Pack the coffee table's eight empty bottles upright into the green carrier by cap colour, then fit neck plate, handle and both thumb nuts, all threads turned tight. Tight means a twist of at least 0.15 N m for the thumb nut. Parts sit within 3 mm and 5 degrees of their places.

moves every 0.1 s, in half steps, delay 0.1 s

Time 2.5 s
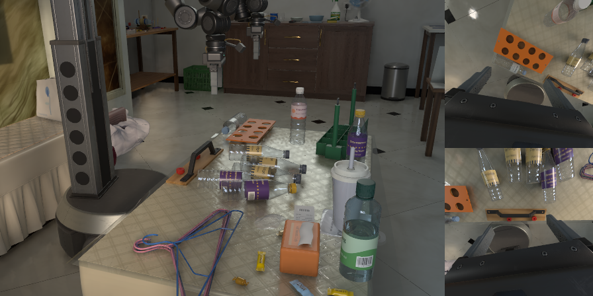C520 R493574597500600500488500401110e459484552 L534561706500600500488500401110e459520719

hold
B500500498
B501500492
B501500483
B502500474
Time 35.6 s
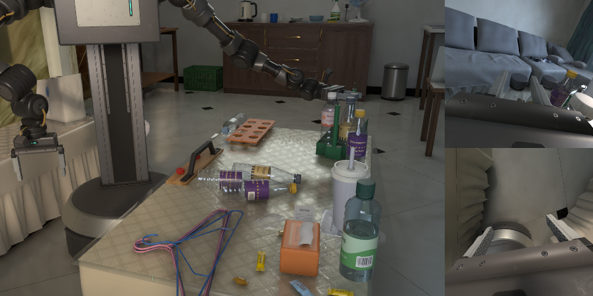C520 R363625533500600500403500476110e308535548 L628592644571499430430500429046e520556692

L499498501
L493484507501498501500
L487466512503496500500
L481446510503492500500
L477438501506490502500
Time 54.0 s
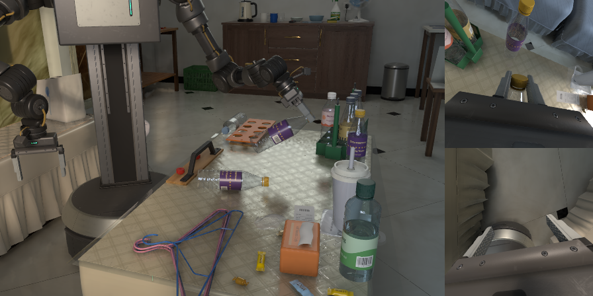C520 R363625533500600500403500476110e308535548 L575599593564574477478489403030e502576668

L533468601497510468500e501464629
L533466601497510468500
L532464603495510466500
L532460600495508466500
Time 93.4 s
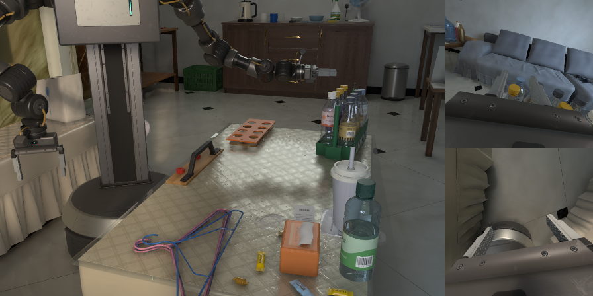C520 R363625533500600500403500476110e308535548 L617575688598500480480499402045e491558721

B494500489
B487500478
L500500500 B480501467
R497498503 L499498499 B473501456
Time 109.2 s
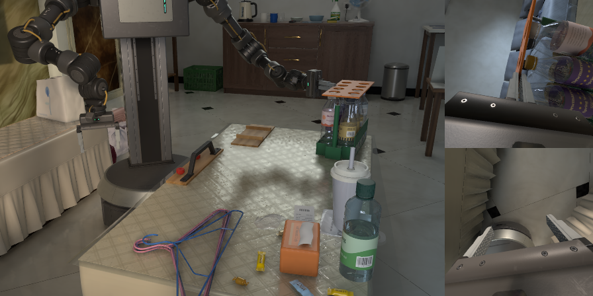C520 R390625592500600500404500471110e335535604 L610586664562499422501600499004e531560764

hold
hold
L495484503499500499500
L489472506
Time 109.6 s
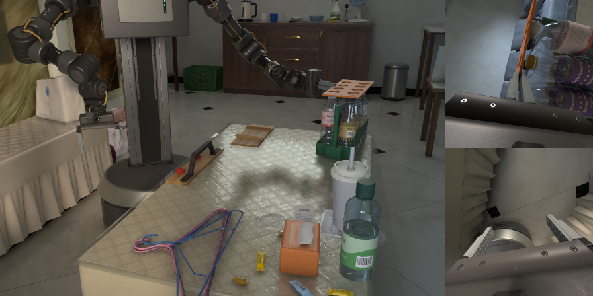C520 R390625592500600500404500471110e335535604 L610586665562499422501600500004e531560764

L489484506
L492502503503500500500
L497510500
hold
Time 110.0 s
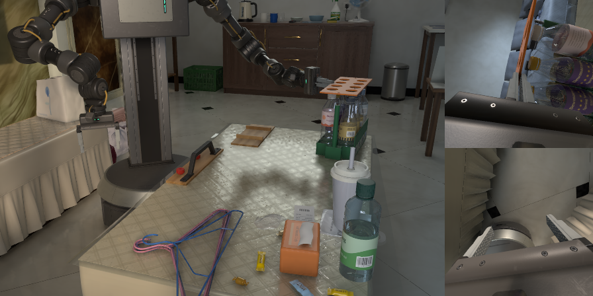C520 R390625592500600500404500471110e335535604 L608584666562500422501600501004e531559767

hold
hold
L499504501
L497510500497500500500
L497514500
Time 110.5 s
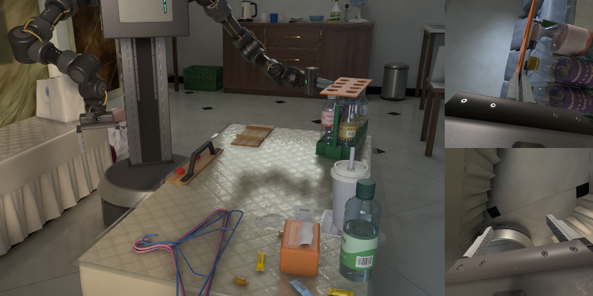C520 R390625592500600500404500471110e335535604 L608585666562500422501600501004e530560767

L499514501
L499514501
L500512500
L500508500
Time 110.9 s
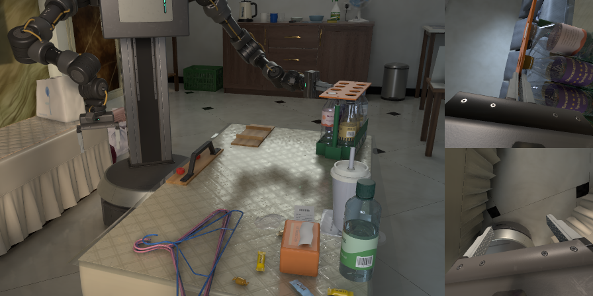C520 R390625592500600500404500471110e335535604 L608588666562499422501600500004e529561765

hold
L499498499500500500500
hold
hold
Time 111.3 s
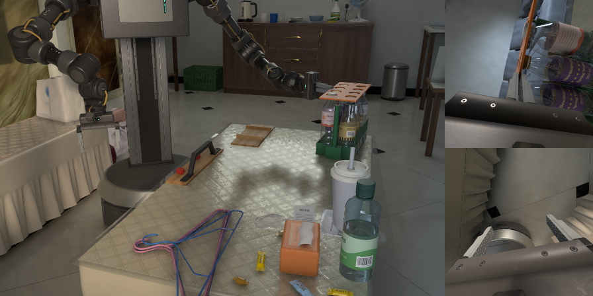C520 R390625592500600500404500471110e335535604 L608589666562500422500600500004e529561765

L499508501
L499518501
L500522500
L500522500
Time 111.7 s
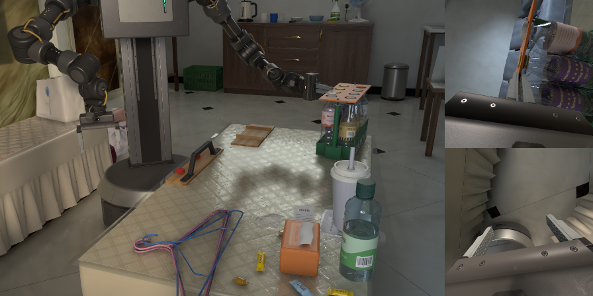C520 R390625592500600500404500471110e335535604 L608591666562500422500600500004e528563763

L500512500
hold
hold
L499500501500500500515
hold
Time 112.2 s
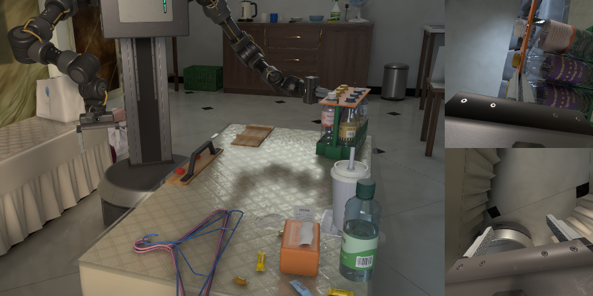C520 R390625592500600500404500471110e335535604 L608594666562500422500600500004e528563763

hold
hold
L497500503
L487500515
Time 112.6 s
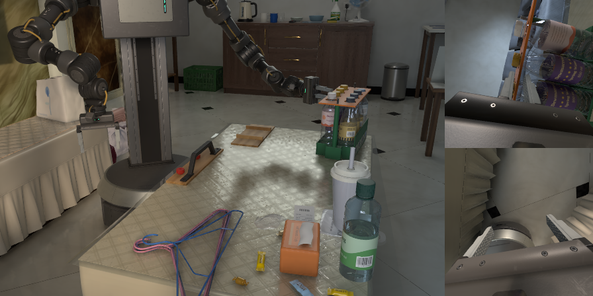C520 R390625592500600500404500471110e335535604 L608594666562500422500600500019e528563763

L476498530
L471498536502498504500
L471498530502494510500
L470506513504490517500
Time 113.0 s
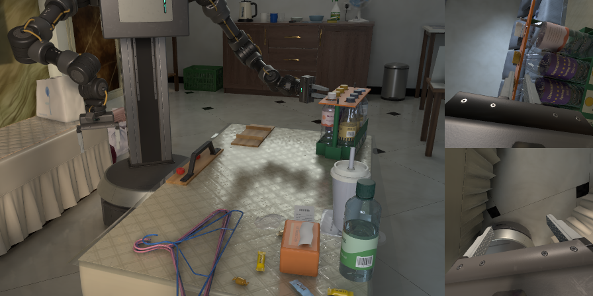C520 R390625592500600500404500471110e335535604 L604594671563501422499600501019e525562768

L466516494504486525526
L456528469508486531500
L446542449511486533500
L439552436511488533500
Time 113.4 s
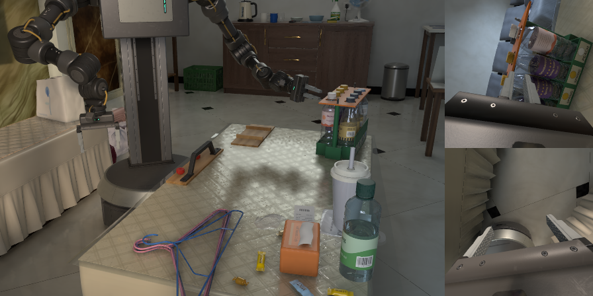C520 R390625592500600500404500471110e335535604 L596597670568515428482598504023e520563771

L436552430512490532500
L432550426512492532500
L427550425513492530500
L425546428513494528500
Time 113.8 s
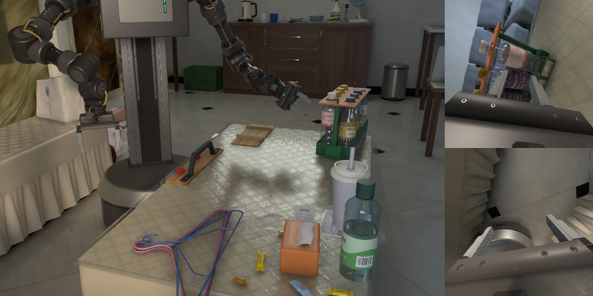C520 R390625592500600500404500471110e335535604 L580609654566540437456589510045e513574756

L422542428513494528500
L419538428513496528500
L418536430515496529500
L412532433516496527500
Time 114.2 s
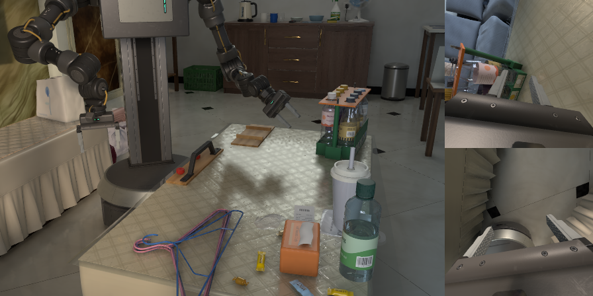C520 R390625592500600500404500471110e335535604 L563618639559559444439577517045e506582740

L410526436517496526500
L405520438517498526500
L404516442517498526500
L402512445517498526500
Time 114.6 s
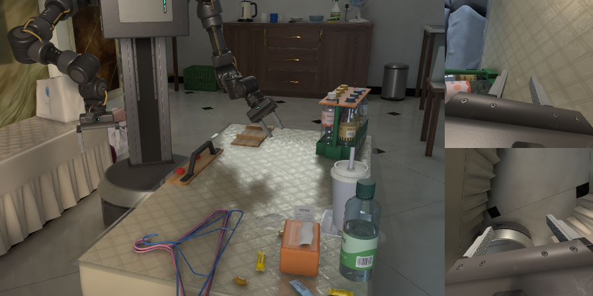C520 R390625592500600500404500471110e335535604 L544624625547575454425561524045e500585722

L401506449517498526500
L397500454520498526500
L395496458521498524500
L394492463521498524500
